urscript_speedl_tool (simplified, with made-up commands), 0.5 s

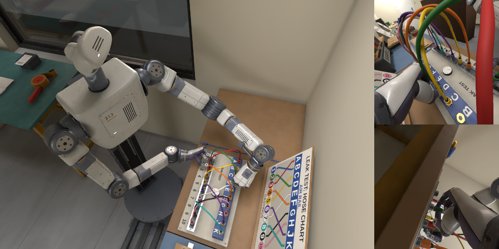R 40 1164 584, 75 16 -64, 66 -12 74, 0, tips 14 38 104, 18 59 109, 7 46 62, -10 43 56, -22 42 51. L 133 1135 472, -25 96 16, 60 2 80, 1, tips 15 -35 124, 16 -56 125, 7 -45 63, -10 -43 56, -22 -42 51. Base. Camera 1203, -7 81 58, 100 8 0

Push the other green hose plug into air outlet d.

right: speedl(in_tool([0.011, -0.009, 0.003, 0.00, 0.00, 0.00]), a=5)
right: rq_move(255)
right: set_thumb([0.000, -0.002, 0.002])
right: set_index([0.001, -0.001, 0.000])
right: set_middle([0.000, 0.000, 0.000])
right: set_ring([0.000, 0.000, 0.000])
right: set_little([0.000, 0.000, 0.000])
left: speedl(in_tool([-0.005, 0.003, 0.005, 0.00, 0.00, 0.00]), a=5)
left: rq_move(254)
left: set_thumb([0.000, 0.000, 0.000])
left: set_index([0.000, 0.000, 0.000])
left: set_middle([0.000, 0.000, 0.000])
left: set_ring([0.000, 0.000, 0.000])
left: set_little([0.000, 0.000, 0.000])
set_base([0.000, 0.000, 0.000])
